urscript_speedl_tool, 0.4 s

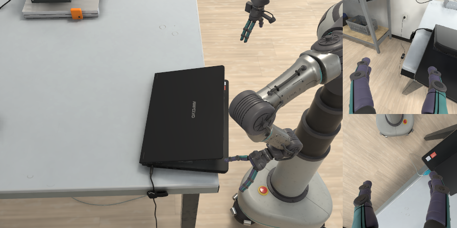R 273 799 969, 0 100 0, -69 0 -73, 83, tips 0 -50 96, 8 49 97, -8 49 97. L 182 933 504, -82 49 -31, -35 0 94, 83, tips 0 50 96, 8 -49 97, -8 -49 97. Camera 990, 0 79 61, 100 0 0

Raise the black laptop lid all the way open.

speedl(in_tool([0.000, 0.000, 0.000, 0.00, 0.00, 0.00]), a=5) # right
rq_move(0) # right
set_thumb([0.000, 0.000, 0.000]) # right
set_index([0.000, 0.000, 0.000]) # right
set_middle([0.000, 0.000, 0.000]) # right
speedl(in_tool([0.068, 0.044, 0.058, 0.00, 0.02, -0.01]), a=5) # left
rq_move(0) # left
set_thumb([0.000, 0.000, 0.000]) # left
set_index([0.000, 0.000, 0.000]) # left
set_middle([0.000, 0.000, 0.000]) # left
